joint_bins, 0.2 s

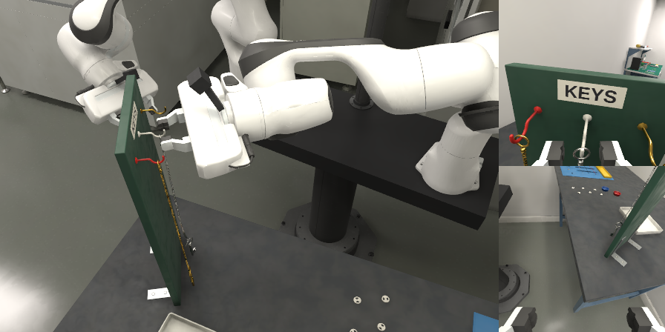R joints -17 -2 -2 131 60 76 41, 555 -367 208, 17 83 -53, 98 -9 16, 80. L joints -13 46 70 92 10 -26 -47, 736 -76 424, 72 -69 -1, -69 -72 7, 31. Camera 1088 317 877, -57 -38 -73, -52 85 -4

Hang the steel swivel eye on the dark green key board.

128 128 128 128 128 128 128 255 128 128 128 128 128 128 128 98
